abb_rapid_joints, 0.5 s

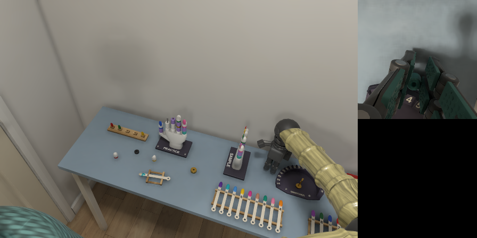R joints 117 79 44 93 -86 -70 -48, 645 -679 814, 0 0 -100, 86 -50 0, 17. Torso joints 631. Base. Camera -42 -338 1824, 67 5 -74, 8 -100 0
MoveAbsJ [116.6,78.9,43.9,93.0,-86.2,-69.8,-48.2], vmax, fine, tool0;
g_MoveTo 17.1;
Set_torso [631.5];
Set_base [0.0,0.0,0.0];

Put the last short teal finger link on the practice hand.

MoveAbsJ [125.7,80.4,49.6,96.3,-85.3,-84.5,-46.6], vmax, fine, tool0;
g_MoveTo 12.4;
Set_torso [630.1];
Set_base [0.1,0.0,0.0];
